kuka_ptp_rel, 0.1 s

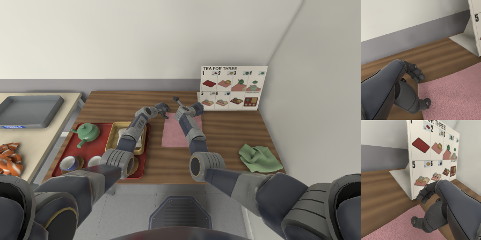R joints -35 45 36 30 -83 -50 108, 675 -94 69, 39 1 -92, 54 -81 22, 39, tips 15 20 125, 24 74 125, 7 75 126, -10 40 66, -21 39 59. L joints 2 39 -13 30 48 -27 -16, 679 88 36, 11 -43 -90, -99 0 -12, 45, tips 15 -17 125, 24 -76 126, 7 -77 125, -10 -40 66, -21 -39 60. Torso joints 715. Base. Head 0 54. Camera 108 1 766, 58 0 -82, 0 -100 0

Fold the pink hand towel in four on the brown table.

R: PTP_REL {A1 -0.29, A2 -0.22, A3 0.23, A4 0.82, A5 0.38, A6 -0.09, A7 -0.66}
R: GRIP(40.8)
R: SET_index({index_x 0.0, index_y 0.9, index_z 0.0})
L: PTP_REL {A1 0.13, A2 -0.19, A3 -0.08, A4 0.60, A5 -0.52, A6 -0.30, A7 0.58}
L: GRIP(45.5)
L: SET_index({index_x 0.0, index_y -1.1, index_z 0.0})
